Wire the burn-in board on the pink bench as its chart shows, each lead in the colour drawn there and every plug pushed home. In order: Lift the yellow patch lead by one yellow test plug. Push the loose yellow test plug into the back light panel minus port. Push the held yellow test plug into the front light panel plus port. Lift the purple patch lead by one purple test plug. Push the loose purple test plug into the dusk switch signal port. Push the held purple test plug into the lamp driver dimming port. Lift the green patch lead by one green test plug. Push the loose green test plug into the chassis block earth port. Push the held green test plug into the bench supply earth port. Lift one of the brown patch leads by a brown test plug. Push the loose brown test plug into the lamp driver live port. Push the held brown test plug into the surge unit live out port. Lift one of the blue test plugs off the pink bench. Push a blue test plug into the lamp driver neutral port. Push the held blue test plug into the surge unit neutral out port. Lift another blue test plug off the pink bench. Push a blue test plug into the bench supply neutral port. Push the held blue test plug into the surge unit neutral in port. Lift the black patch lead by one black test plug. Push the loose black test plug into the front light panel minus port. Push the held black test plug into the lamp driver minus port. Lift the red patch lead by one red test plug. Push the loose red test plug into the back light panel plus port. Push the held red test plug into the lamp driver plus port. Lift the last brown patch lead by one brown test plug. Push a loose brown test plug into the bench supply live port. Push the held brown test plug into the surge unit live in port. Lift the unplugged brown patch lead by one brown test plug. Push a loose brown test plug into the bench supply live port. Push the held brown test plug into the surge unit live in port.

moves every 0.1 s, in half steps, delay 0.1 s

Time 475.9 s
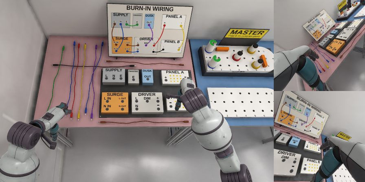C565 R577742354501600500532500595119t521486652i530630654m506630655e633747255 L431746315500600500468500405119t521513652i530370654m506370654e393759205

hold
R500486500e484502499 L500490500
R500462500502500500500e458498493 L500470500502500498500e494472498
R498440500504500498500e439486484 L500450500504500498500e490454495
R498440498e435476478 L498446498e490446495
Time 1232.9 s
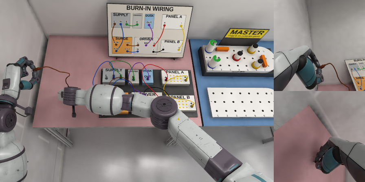C565 R432792372533585541406525522001t522544653i533563654m509568655e547714321 L411693359530565569529563428000t526455633i527430634m509444578e409738207

Ri499498500
Rm499494497
hold
Lt500490496
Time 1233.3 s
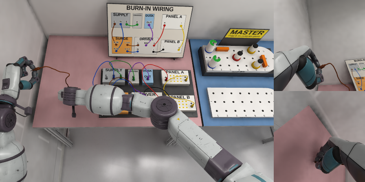C565 R432792372533585541406525522001t522544653i533562654m509568655e547714321 L411693359530565570529563428000t526455633i527430634m509444578e409738207

hold
L500498500
hold
hold
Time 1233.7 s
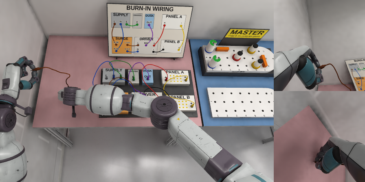C565 R432792372533585541406525522001t522544653i533562654m509568655e547714321 L411693359530565570530563428000t525455633i527430635m509444578e409738207

hold
hold
hold
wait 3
R500480500501502503500e505484510
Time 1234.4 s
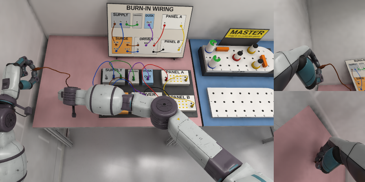C565 R432792372533585541406525522001t522544653i533562654m509568655e547714321 L411693359530565570529563428000t525455633i527430635m509444578e409738207

R500454500503506503500
R500418504504510506500
R503402514504516506500 L503502503
R508408548505520508500 L507508515502496501500
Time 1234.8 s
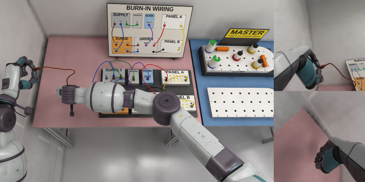C565 R432781372532585542406522527001t522544653i533562654m509568655e549710324 L411693359530565570530563428000t525455633i527430635m509444578e409738207

R509432580507522509500e498460512 L513514533506494500500
R518472602505520508500 L524528556511490500500
R525496605506516507500 L532538574515488501500
R543512586505510504500 L545550585518484502500
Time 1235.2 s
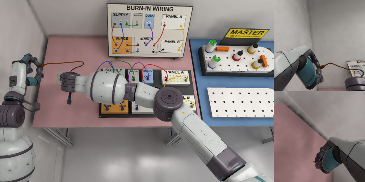C565 R435769388533586540410515541001t522544653i533562654m509568655e549703327 L414697367527561574533567433000t525455633i527430635m509444578e413743212

R558510562505506504500 L555562587520482503500
R568506534503504503500 L564574579523482502500e636616576
R573504516t498508497i500499499 L566578569523482502500e652614567
R571504505502500501500e580502538 L561580555520482503500e648598550
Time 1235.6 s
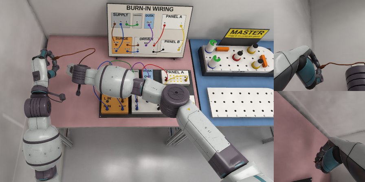C565 R446771399533585541412512546001t522544653i533562654m509568655e557704331 L424709384518550585539575447000t525455633i527430635m509444578e431761227

R570508502 L551572542516484502500
R568504502 L536556528513488500500
R568506502t500508498i500498499 L523540517508492501500
R568506502 L512520507
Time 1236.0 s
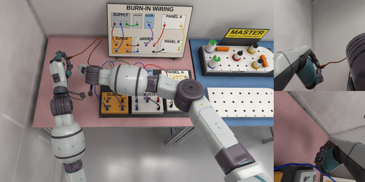C565 R461772400532585542412511546001t522544652i533562653m509568655e574705338 L433721392509541591543581459000t525455633i527430635m509444578e457777235

R566506501e566500518
R557504502e556498515 L500502500500498500500
R546502502e545498512
R525504501
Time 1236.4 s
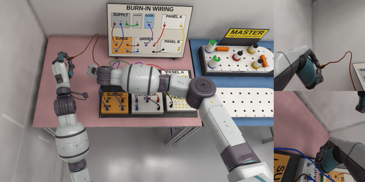C565 R473773400532585542412511546000t523544653i533561653m509568655e588706342 L434722393507540591543581461000t525455633i527430635m509444578e461779236

hold
R498498499
hold
hold
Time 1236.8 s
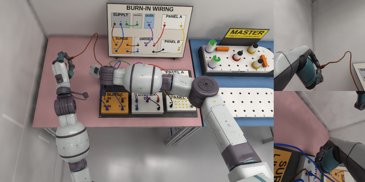C565 R475773400533585541412512546000t523544653i533561653m509568655e591706343 L434723393507540591543581461000t525455633i527430635m509444578e462779236

hold
hold
R501512496498500499500
R503524492
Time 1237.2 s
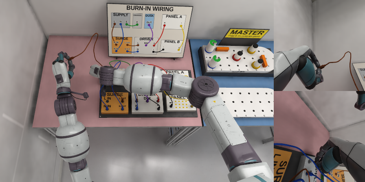C565 R475773400533585541412512546000t523544653i533561653m509568655e591706343 L434723393507540591543581461000t525455633i527430635m509444578e462779236

R503528492
R503522499
R500516504
R502514507
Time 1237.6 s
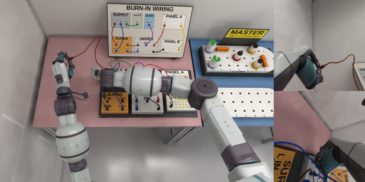C565 R476778399533585540412512546000t523544653i533561653m509568655e591709342 L434723393507540591543581461000t525455633i527430635m509444578e462779236

R500510504
R500510500
R500508500
R500506500
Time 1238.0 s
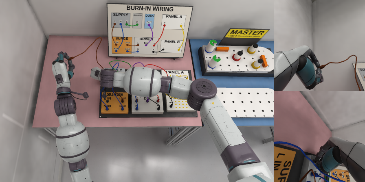C565 R476780400533585540412512546000t523544653i533561653m509568655e591710342 L434723393507540591543581461000t525455633i527430635m509444578e462779236

hold
hold
hold
R502510501t500510497i499498499m500494497
R501516503t501518494i498494498m499490495
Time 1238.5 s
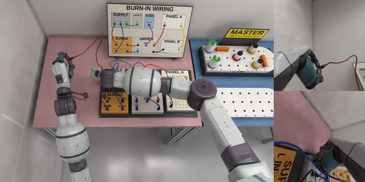C565 R476781400533585540412512546000t523544653i533561653m509568654e591710341 L434723393507541591543581460000t525455633i527430635m509444578e462779236

R501522503t501522492i498492497m499488494
R503524503t501522492
R505528504
R504530506498500499500
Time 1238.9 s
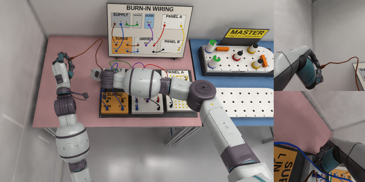C565 R476782400533585541412512546000t523545652i533560653m509567654e590712341 L434723393507540591543581461000t525455633i527430635m509444578e462779236

hold
R506524507
hold
hold
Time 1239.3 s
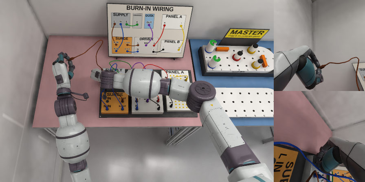C565 R476784400533586540412512546000t523545652i533559652m509567654e590712341 L435723392507540591543581461000t525455633i527430635m509444578e462779235

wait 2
R506516507t501519493i499497498m499490495
R504512506t500508497i500507501m500499498
R502510505t499495500i501516502m501509500e500496500
R501506503t499490501i502516502m501511500e499494502
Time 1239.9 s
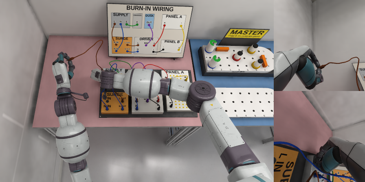C565 R476784400533586540412512545000t523545652i533560652m508568654e590713341 L434723393507541591543581460000t525455633i527430635m509444578e462779236

R499500502t499489502i501515503m500511501
R498498499t500493501i501519503m500506501
R498496499t500498500i501521503
R499496502i501518503
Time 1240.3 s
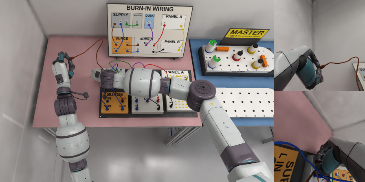C565 R476784400533586540412513546021t521535653i533572653m509581654e590711341 L434723393507541591543581460000t525455633i527430635m509444578e462779236

Rt500501500i501512502m500499500
Ri500497500
Ri500491499
hold
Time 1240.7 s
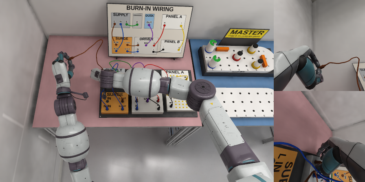C565 R475783400533586540412513546029t521536653i534589655m509580654e590711341 L434723393507540591543581461000t525455633i527430635m509444578e462779236

hold
Ri500498500
R501504498
R501506498
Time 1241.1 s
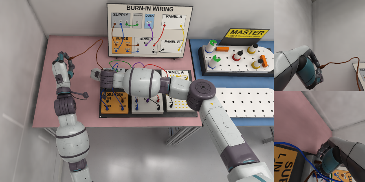C565 R476783400533585540412513546024t521536653i534581655m509580654e590711341 L434723393507540591543581461000t525455633i527430635m509444578e462779236

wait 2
R502502501
hold
R501494498
R497478490
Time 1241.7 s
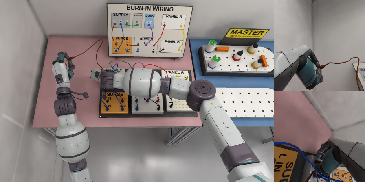C565 R476783400533586540412513546024t521536653i534581655m509580654e590711341 L434723393507540591543581461000t525455633i527430635m509444578e462779236

R494460483
R492444476
R493436472e503466510
R495428468e505462510 Lt500490496
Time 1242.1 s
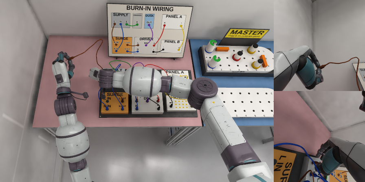C565 R475774396533585540412512546024t521536653i534580655m509580654e591708342 L434723393507540591543581461000t525455633i527430635m509444578e462779236

R497424467e505460510
R498426465e504464508
R498434470e502468507
R498450478e500476506
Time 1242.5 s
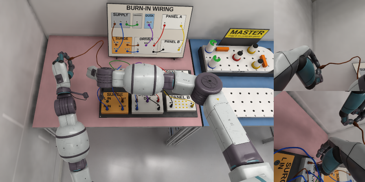C565 R474759389532586540412512545024t521536653i534580655m509580654e592701344 L434723393507540591543581461000t524455633i527430635m509444578e462779236

R498472489
R500488496
hold
hold
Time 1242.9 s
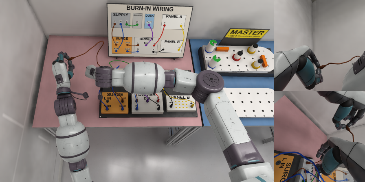C565 R474753387533586540412512546024t521536653i534580655m509580654e593697345 L434723393507540591543581461000t524455633i527430635m509444578e462779236

hold
R494490500492512504500t500498500i500502500m500502500
R489476500486522510500
R485464501479532516500m500502500
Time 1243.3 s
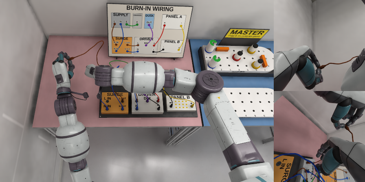C565 R473752387533587535414512550026t521535653i534581655m509581654e592697345 L434723393507540591543581461000t524455633i527430635m509444578e462779236

R484462503475538516500
R484458503472542517500
R484456503472542517500
R484456503472544517500e476490495
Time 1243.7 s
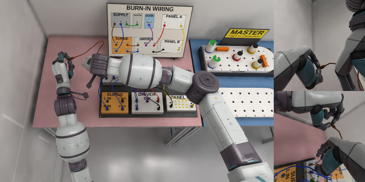C565 R470744386528595511429513569028t521534653i534582655m509582655e587697344 L434723393507540591543581461000t524455633i527430635m509444578e462779236

R486456503472544517500e478488496
R487456501473544520500e481490495
R487456501473542520500e483496494
R487458501472542517500e482496496
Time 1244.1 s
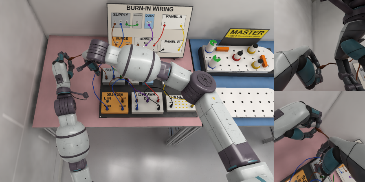C565 R466735385514598485450520584028t521534653i534582655m509582655e582695343 L434723393507540591543581461000t524455633i527430635m509444578e462779236

R487462500472542517500e484500496
R487460500472544519500
R489454502472544519500
R489460500472544517500
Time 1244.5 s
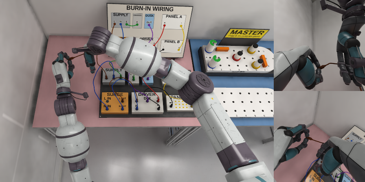C565 R462726385493593464474533591028t521534653i534582655m509582655e579695342 L434722393507540591543581461000t524455633i527430635m509444578e462779236

R488462498472542517500
R488458498472542519500
R488460498472542519500
R487464500472544517500
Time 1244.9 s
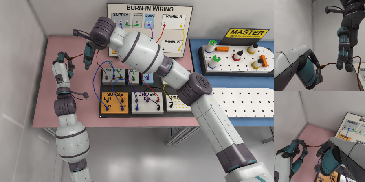C565 R459718384468582452496549587028t521534653i534582655m509582655e578696341 L434723393507540591543581461000t524455633i527430635m509444578e462779236

R483464505472544517500e496506499
R477466515472542519500e489500496
R470474529472540517500e479496494
R464486546480530514500e465478491
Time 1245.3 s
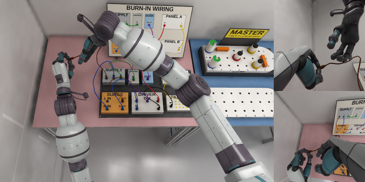C565 R454710386443566451513566574028t521534653i534582655m509582655e576698341 L434723393507540591543581461000t524455633i527430635m509444578e462779236

R460502558489518507500e462454494
R465504553497508503500e467442496
R478506541e475450497
R492506523e490474498
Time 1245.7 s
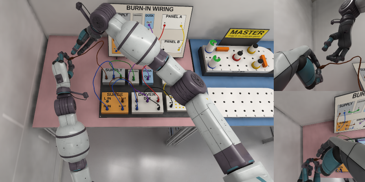C565 R446710396435559453518573566028t521534653i534582655m509582655e569690339 L434723393507541591543581460000t524455633i527430635m509444578e462779236

R498500510
hold
hold
hold
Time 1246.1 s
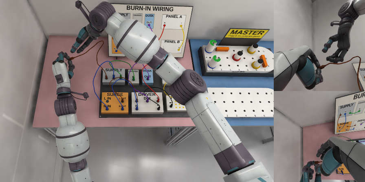C565 R446710398435560453518572567028t521534653i534582655m509582655e567686339 L434723393507541591543581460000t524455633i527430635m509444578e462779236

hold
R498498499
hold
hold
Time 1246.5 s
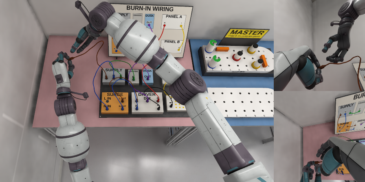C565 R446710398435560454518572567028t521534653i534582655m509582655e567686339 L434723393507541591543581460000t524455633i527430635m509444578e462779236

R500500500
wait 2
R492516497e504500501
R486534493e504502500
R483548487e506504502
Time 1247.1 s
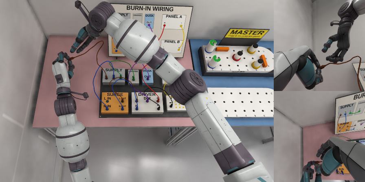C565 R445710398435560454518572567028t521534653i534582655m509582655e567686339 L434723393507540591543581461000t524455633i527430635m509444578e462779236

R480542484e508502501
R483536483500502500500e506498502
R485530484e506496502
R491514490e504494500
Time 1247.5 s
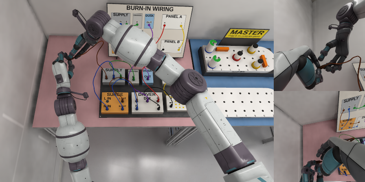C565 R441719395435560454518572567028t521534653i534582655m509582655e568687339 L434723393507541591543581460000t524455633i527430635m509444578e462779236

hold
hold
Rt500502500i500498500m500498500
Rt500506500i500495500m500495500
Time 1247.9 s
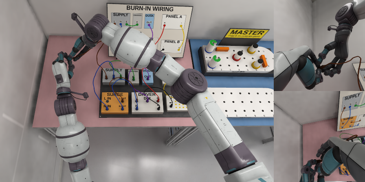C565 R440721394434560454519572567028t521534653i534582655m509582655e568686339 L434723393507540591543581461000t524455633i527430635m509444578e462779236

Ri500495500m500495500
Rt500505500i500495500m500495500
Rt500505500i500495500m500495500
Rt500504500i500494500m500495500
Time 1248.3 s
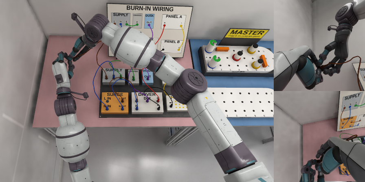C565 R440721394434560454519572567015t521540653i534576655m509576655e568686339 L434723393507540591543581461000t524455633i527430635m509444578e462779236

Rt500505500i500494500m500495500
Rt500505500i500494500m500495500
Rt500505500i500494500m500495500
Rt500502499i499498499m500499499 Lt502491496i502511493
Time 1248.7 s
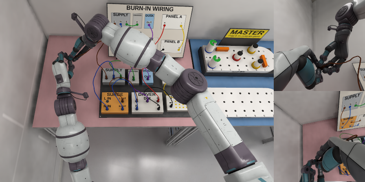C565 R440721394434560454519572567005t521544654i534569655m509570655e568686339 L434723393507541591543581460000t524455633i527430635m509444578e462779236

Rt500505498i499498498m500498498
Rt501509497i499497498m499497498
Rt501511497i499495499m499496498
Rt501510497i499495499
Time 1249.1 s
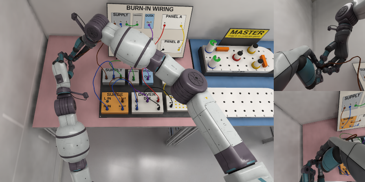C565 R440721394434560454519572567003t521546653i534569654m509570654e568686339 L434723393507540591543581461000t524455633i527430635m509444578e462779236

Rm500496498
Rt501506498i499496498m500497499
hold
Lt501493497i502508495
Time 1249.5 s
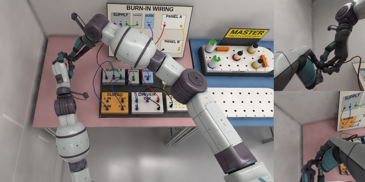C565 R440721394434560454519572567002t521546653i534569655m509569654e568686339 L434723393507540591543581461000t525455633i527430635m509444578e462779236

Ri499496499 Lt500498499i500503498
Lt500501500i500499500
hold
Lt500501500i500499500
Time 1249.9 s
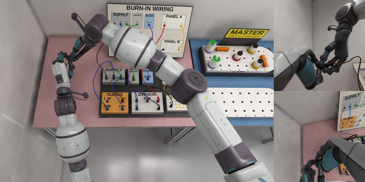C565 R440721394434560454519572567002t522546653i534569655m509569654e568686339 L434723393507540591543581461000t524456633i527429635m509444578e462779236

Li500499500
Lt500503500i499497500
Lt500508501i499491500m500501504
Lt500509500i499489500m500500507
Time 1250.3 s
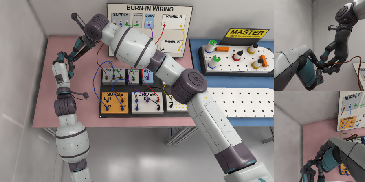C565 R440721394434560454519572567002t522546653i534569655m509569654e568686339 L434723393507540591543581461002t524459633i527427635m509444579e462779236

Lt500504500m500500507
Li500499501m500500508
Lm500500507
Lm500501505
